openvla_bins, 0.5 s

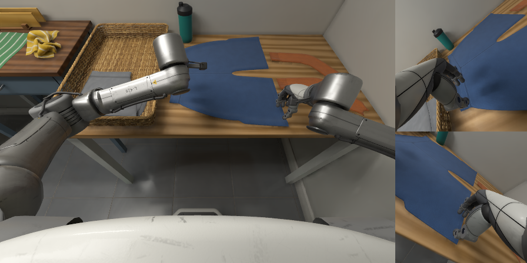R 321 -81 642, 0 52 85, 1 -85 52, 41, tips 14 22 134, 25 80 135, 6 79 135, -11 80 131. L -54 -186 665, 0 52 85, 0 85 -52, 41, tips 14 -22 134, 25 -80 135, 6 -80 135, -11 -80 131. Base. Head 0 58. Camera 1346, 0 -53 -85

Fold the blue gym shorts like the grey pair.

128 134 138 128 128 128 102 128 128 128 128 128 128 128 128 128 128 128 128 128 144 154 128 128 128 103 128 128 128 128 128 128 128 128 128 128 128 128 128 128 128 128 128
